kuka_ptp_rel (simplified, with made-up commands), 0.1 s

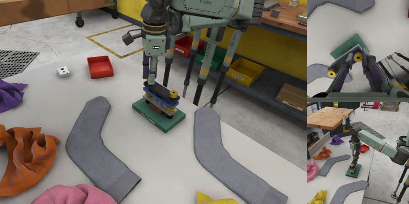R joints -89 111 74 101 66 100 12, 611 259 130, 0 0 -100, -49 -87 0, 22. Torso joints 540. Base. Camera 959 652 480, -52 -55 -66, -77 64 7

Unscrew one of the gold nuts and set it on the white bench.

PTP_REL {A1 0.06, A2 -0.38, A3 -0.24, A4 0.06, A5 0.29, A6 0.30, A7 -11.63}
GRIP(18.4)
